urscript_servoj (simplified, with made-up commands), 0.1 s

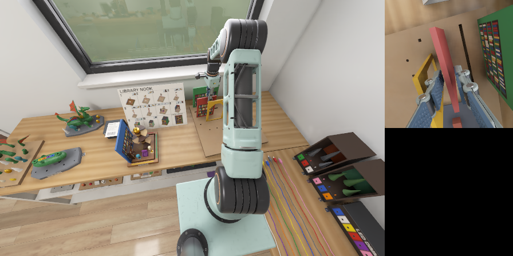R joints 11 49 3 76 -3 55 -102, 620 -99 974, -1 0 -100, 100 8 -1, 23. Torso joints 444. Base. Head -10 55. Camera -9 123 1570, 56 -10 -82, -17 -99 0
servoj([0.1964, 0.8561, 0.0506, 1.3337, -0.0481, 0.9580, -1.7857])
rq_move(213)
set_torso([0.444])
set_base([0.000, 0.000, 0.0000])
set_head([-0.1714, 0.9615])

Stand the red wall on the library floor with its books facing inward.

servoj([0.1966, 0.8579, 0.0507, 1.3322, -0.0480, 0.9590, -1.7860])
rq_move(255)
